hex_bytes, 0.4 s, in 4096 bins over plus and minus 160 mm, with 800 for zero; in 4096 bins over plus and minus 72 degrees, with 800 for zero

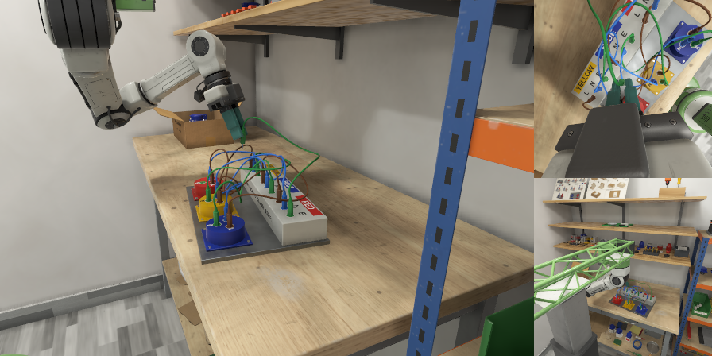R -73 195 897, 36 91 -19, -48 0 -88, 11. Base. Camera 387, 0 33 94, 100 1 0

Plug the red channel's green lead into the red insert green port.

3318B770C8AB85E6A5FFF800800800
